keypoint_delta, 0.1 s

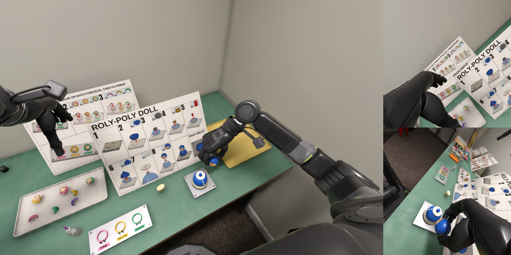R 80 551 346, 0 100 0, -94 0 -33, 31, tips 16 24 124, 24 70 125, 6 69 125, -10 43 56, -22 42 51. L -327 332 284, 0 100 0, 32 0 -95, 96, tips 15 12 123, 21 -106 124, 4 -106 125, -13 -107 122, -28 -104 102. Base. Camera 674, 0 74 67, 100 0 0

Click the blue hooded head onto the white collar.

R477495481482500505519500496t503524493i498487497m500490497r500500500l500500500 L500500500 B500500500
